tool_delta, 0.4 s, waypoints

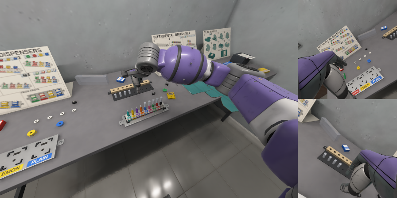R -63 318 402, -2 100 3, -42 -3 90, 14, tips 15 27 124, 15 68 126, 7 44 70, -10 41 63. L -439 119 6, 0 100 0, 43 0 -90, 96, tips 15 12 123, 21 -106 124, 4 -106 125, -13 -107 122. Base. Head -25 45. Camera 442, 0 70 71, 100 0 0

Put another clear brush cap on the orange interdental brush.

R514592531503499500501t500500500i500500500m500500502r500500502 L500500500 B500500500 E500500
